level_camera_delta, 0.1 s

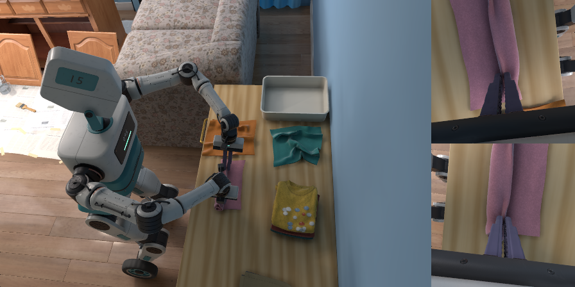R -136 1460 791, -7 97 24, 98 10 -15, 5. L -115 1461 964, -14 97 -21, -98 -11 14, 7. Base. Camera 1493, -9 79 60, 99 11 0

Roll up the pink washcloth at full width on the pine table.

R502501500500499499520 L503502500500500499518 B500500500
